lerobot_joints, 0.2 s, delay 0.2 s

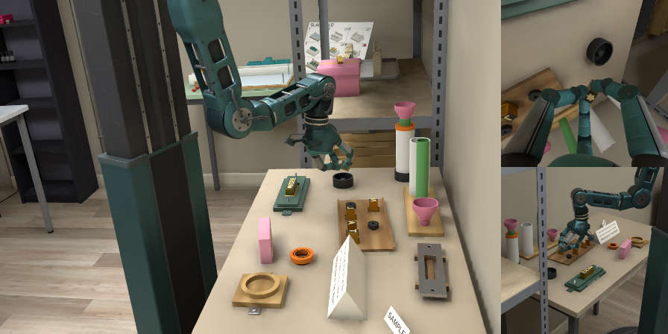R joints -73 5 94 4 -107 0, 184 379 100, 11 53 -84, 28 80 54, 11, tips 0 -3 149, 16 9 152, -17 10 152. Torso joints 827. Base. Camera 850 -805 647, -59 72 -36, 79 60 -10
{"j1.pos": -72.5, "j2.pos": 5.0, "j3.pos": 94.3, "j4.pos": 3.6, "j5.pos": -106.8, "j6.pos": 0.2, "grip.pos": 8, "thumb_x.pos": 0.0, "thumb_y.pos": -2.8, "thumb_z.pos": 149.5, "index_x.pos": 16.4, "index_y.pos": 9.5, "index_z.pos": 151.9, "middle_x.pos": -17.3, "middle_y.pos": 10.0, "middle_z.pos": 151.6, "t1.pos": 826.5, "forward.pos": 0.0, "left.pos": 0.0, "turn_left.pos": 0.0}

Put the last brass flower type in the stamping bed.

{"j1.pos": -75.3, "j2.pos": 1.1, "j3.pos": 97.7, "j4.pos": 23.3, "j5.pos": -97.4, "j6.pos": 40.4, "grip.pos": 0, "thumb_x.pos": 0.0, "thumb_y.pos": -0.1, "thumb_z.pos": 148.3, "index_x.pos": 5.5, "index_y.pos": 4.0, "index_z.pos": 147.0, "middle_x.pos": -6.3, "middle_y.pos": 5.0, "middle_z.pos": 146.6, "t1.pos": 826.6, "forward.pos": 0.0, "left.pos": 0.0, "turn_left.pos": 0.0}
